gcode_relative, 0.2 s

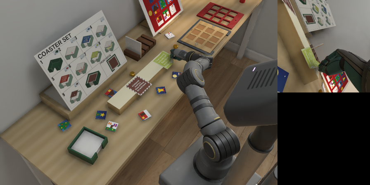R 589 -350 75, 61 -19 -77, 78 31 54, 0, tips 12 36 104, 18 43 105, 1 44 105. Base. Camera -102 552 1094, 47 -44 -76, -69 -73 0

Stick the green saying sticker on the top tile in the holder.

G91 G1 X-0.4 Y4.1 Z0.3 A-7.7 B-1.1 C0.0 S0.0
